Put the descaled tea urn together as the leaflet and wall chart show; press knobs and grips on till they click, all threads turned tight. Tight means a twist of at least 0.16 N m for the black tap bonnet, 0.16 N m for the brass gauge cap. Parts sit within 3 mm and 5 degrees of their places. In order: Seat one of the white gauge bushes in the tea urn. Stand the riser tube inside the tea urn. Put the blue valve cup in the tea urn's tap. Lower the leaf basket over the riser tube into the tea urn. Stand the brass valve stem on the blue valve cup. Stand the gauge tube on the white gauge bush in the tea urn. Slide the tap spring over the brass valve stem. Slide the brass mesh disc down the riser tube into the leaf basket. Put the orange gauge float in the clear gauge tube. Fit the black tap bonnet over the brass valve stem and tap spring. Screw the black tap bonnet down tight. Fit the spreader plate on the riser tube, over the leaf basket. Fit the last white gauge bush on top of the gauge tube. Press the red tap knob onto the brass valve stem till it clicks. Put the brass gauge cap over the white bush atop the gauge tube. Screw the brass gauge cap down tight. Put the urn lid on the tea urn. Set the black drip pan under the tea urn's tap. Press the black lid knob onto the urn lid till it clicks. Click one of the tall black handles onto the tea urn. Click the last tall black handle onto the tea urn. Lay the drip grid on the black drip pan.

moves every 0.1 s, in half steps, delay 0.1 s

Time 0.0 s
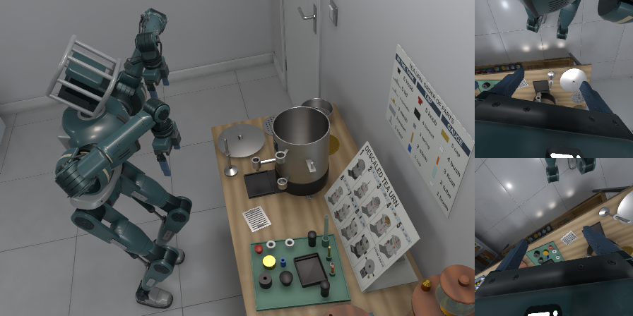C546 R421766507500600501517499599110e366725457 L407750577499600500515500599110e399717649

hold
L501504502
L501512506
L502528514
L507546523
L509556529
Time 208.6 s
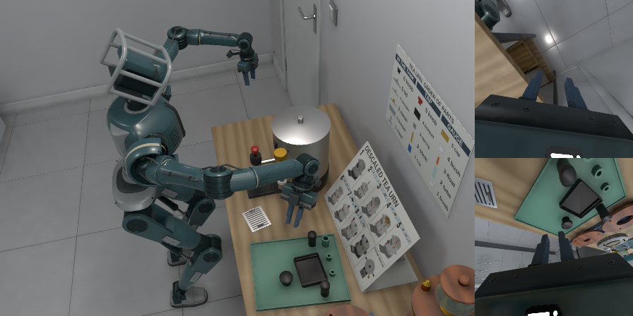C546 R514824470477585452590500457019e460757467 L481829691500600500551500586044e407766699

R501558436494424501500e450554426
R501556442494426501500e446552433
R503556450494440501500e451540448
R500558458496456500500e462538462
R500550471497474499500e476534476
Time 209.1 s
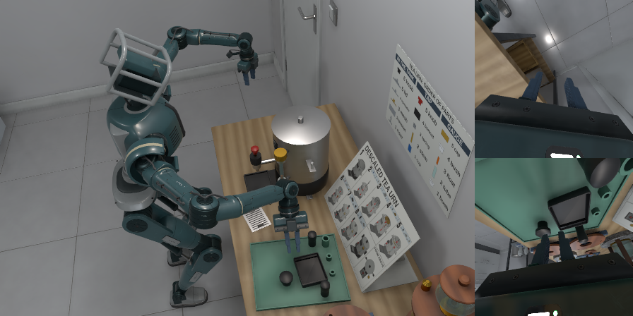C546 R514840456507582444599501514019e448769452 L481829691500600500551500586044e407766699

R499536485499488498500
R500520496
hold
R500500500500500500500
hold
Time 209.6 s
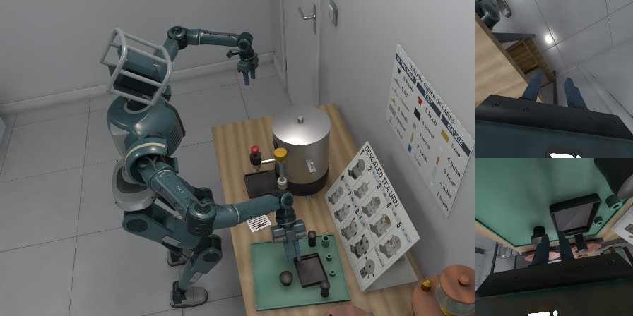C546 R514845454511582444598500519019e447772451 L481829691500600500551500586044e407766699

R500502500
R502506499
R504514498
R504522500
R504528500
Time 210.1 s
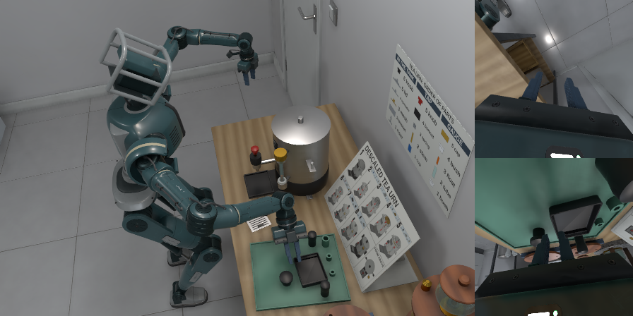C546 R514847454511582444598500519019e447772451 L481829691500600500551500586044e407766699

R502528499
R500526500
R500520500
R500516500
R500510500
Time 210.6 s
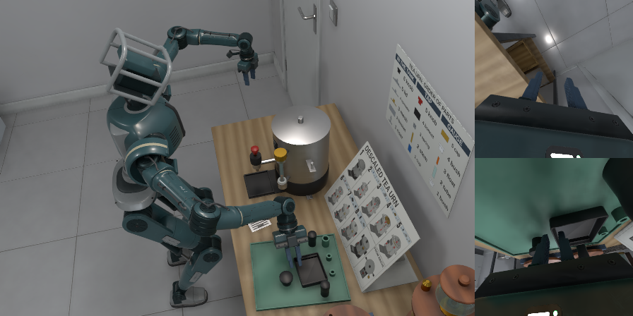C546 R514854454511582444598500519019e449775453 L481829691500600500551500586044e407766699

hold
hold
R500500500500500500481
hold
hold
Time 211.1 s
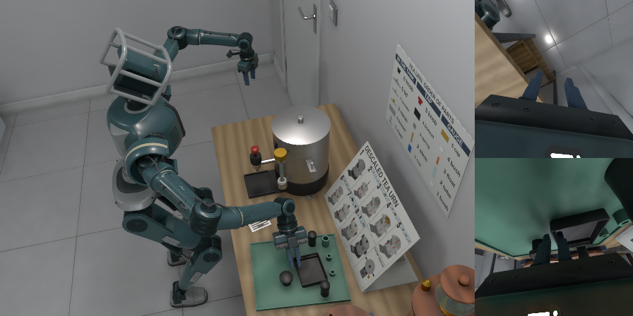C546 R514854454511582444598500519005e449775453 L481829691500600500551500586044e407766699

hold
hold
hold
hold
hold
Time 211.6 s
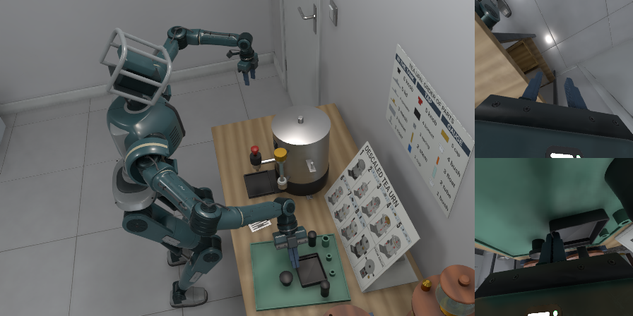C546 R514854454511582444598500519002e449775453 L481829691500600500551500586044e407766699

R500486500
R498468501
R493446508
R480432518
R452438544
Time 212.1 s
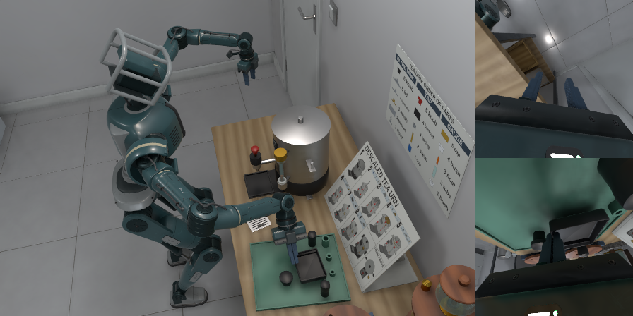C546 R513844456511582444598500519002e446772450 L481829691500600500551500586044e407766699

R424458569
R411482584
R407500588e504494505
R405508589
R406510591500502500500
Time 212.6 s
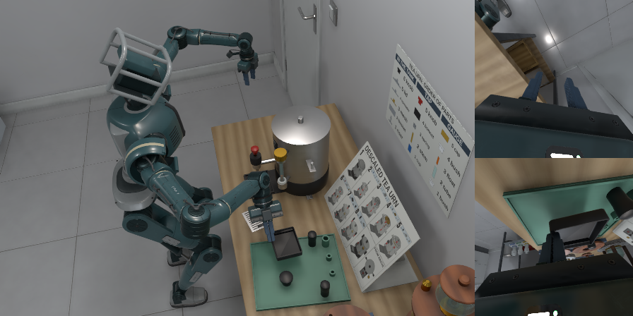C546 R493839474511582444598500520002e443771448 L481829691500600500551500586044e407766699

R407512594
R411510597501504502500
R421510604e574500569
R431512612e588498593
R443512619e594488619
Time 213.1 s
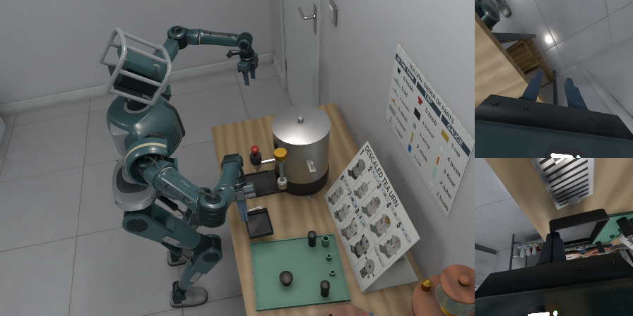C546 R471841500510582444598500518002e455771458 L481829691500600500551500586044e407766699

R452512624e588476644
R460510627500502500500e574482653
R467512628e554484662
R479514629501502502500e535494654
R494514629
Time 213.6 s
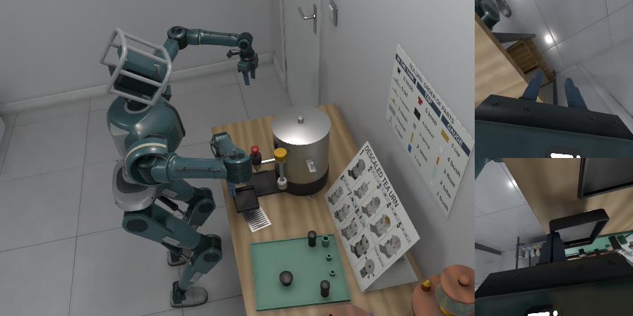C546 R460844535510581443599500517002e477767502 L481829691500600500551500586044e407766699

R516514618503502501500
R534516601
R537512569
R530508541
R517506518
